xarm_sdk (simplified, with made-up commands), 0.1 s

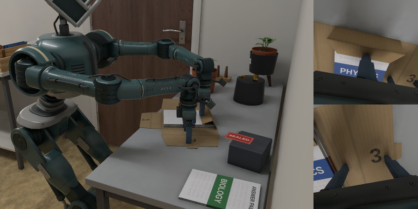R 566 11 14, 1 0 -100, 39 -92 0, 90. L 575 175 40, 1 -1 -100, 38 -93 1, 0. Base. Camera 875 -1000 569, -37 85 -38, 92 40 1
right.set_servo_cartesian([566.1, 10.8, 13.8, 180.0, -0.7, 23.2])
right.set_gripper_position(693)
left.set_servo_cartesian([574.9, 175.5, 40.0, 179.4, -0.3, 22.1])
left.set_gripper_position(0)
base.move(0.0, 0.0, 0.0)

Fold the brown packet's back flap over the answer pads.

right.set_servo_cartesian([567.2, 10.1, 0.8, 180.0, -0.4, 23.2])
right.set_gripper_position(695)
left.set_servo_cartesian([593.2, 182.9, 34.0, 179.4, -0.4, 22.1])
left.set_gripper_position(3)
base.move(0.1, 0.1, 0.0)
